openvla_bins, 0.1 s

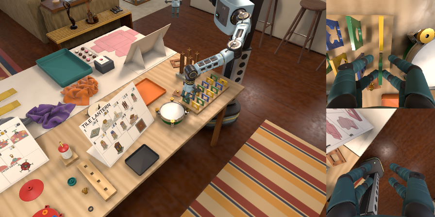R 104 -804 1983, 0 69 72, 5 -72 69, 36, tips 19 -26 131, 19 26 131, -19 26 131, -19 -25 131. L 171 -73 1565, 1 69 72, -70 52 -49, 30, tips 19 23 131, 19 -23 131, -19 -10 128, -19 9 127. Base. Camera 1157, -1 -69 -72

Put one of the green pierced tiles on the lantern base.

128 128 128 128 128 128 83 128 128 128 128 128 128 128 128 128 128 128 128 128 120 120 128 128 128 70 128 128 128 128 128 128 128 128 128 128 128 128 128 128 128
